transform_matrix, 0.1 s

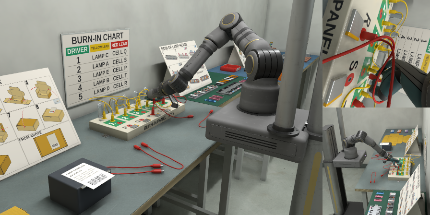R 553 -76 69, 40 -70 -59, 87 49 0, 0, tips 14 32 90, 15 51 91, 5 38 52. Base. Camera -213 1069 499, 51 -80 -32, -84 -54 2
matrix: -0.287 0.871 0.400 0.553 0.513 0.492 -0.703 -0.076 -0.809 0.003 -0.588 0.069; gripper: 0.000; thumb: 0.014 0.032 0.090; index: 0.015 0.051 0.091; middle: 0.005 0.038 0.052
base: 0.000 0.000 0.000

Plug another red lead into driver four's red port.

matrix: -0.274 0.870 0.409 0.553 0.526 0.492 -0.694 -0.075 -0.805 0.025 -0.593 0.061; thumb: 0.016 0.042 0.084; index: 0.017 0.040 0.085; middle: 0.005 0.038 0.053
